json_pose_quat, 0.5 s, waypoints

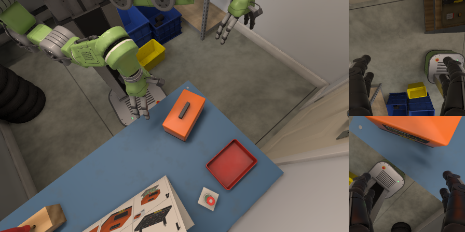R 457 28 135, 2 5 -100, 74 -67 -2, 126, tips 18 -74 147, 18 74 147, -18 74 147, -18 -74 147. L 387 497 135, 6 1 -100, -4 -100 -1, 126, tips 18 74 147, 18 -74 147, -18 -74 147, -18 74 147. Base. Camera 772 -4 675, -34 14 -93, 53 85 -7
{"right": {"position": [0.457, 0.028, 0.135], "rotation": [0.017, -0.913, -0.407, -0.018], "gripper": 0.126, "thumb": [0.018, -0.074, 0.147], "index": [0.018, 0.074, 0.147], "middle": [-0.018, 0.074, 0.147], "ring": [-0.018, -0.074, 0.147]}, "left": {"position": [0.387, 0.497, 0.135], "rotation": [0.004, -0.999, 0.021, -0.029], "gripper": 0.126, "thumb": [0.018, 0.074, 0.147], "index": [0.018, -0.074, 0.147], "middle": [-0.018, -0.074, 0.147], "ring": [-0.018, 0.074, 0.147]}, "base": [0.000, 0.000, 0.000]}

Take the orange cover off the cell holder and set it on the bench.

{"left": {"position": [0.388, 0.498, 0.134]}, "base": [0.018, -0.044, 0.094]}
